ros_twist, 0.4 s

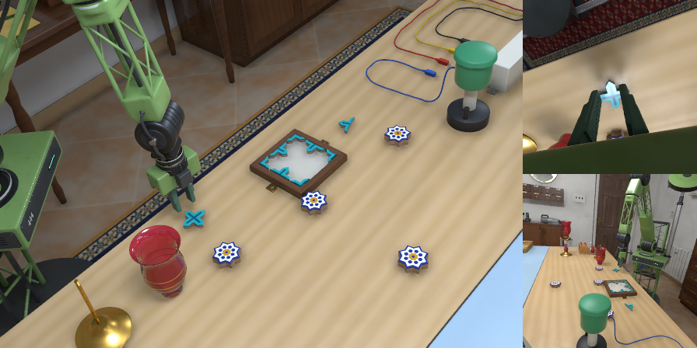R 569 -75 39, 0 0 -100, 72 69 0, 31. Base. Camera 896 -1098 1098, -10 72 -69, 99 1 -13

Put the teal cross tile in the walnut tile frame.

twist: {linear: {x: 0.001, y: -0.002, z: -0.005}, angular: {x: 0.00, y: 0.00, z: 0.00}}
gripper: {position: 0.031}
cmd_vel: {linear: {x: 0.000, y: 0.000}, angular: {z: 0.000}}
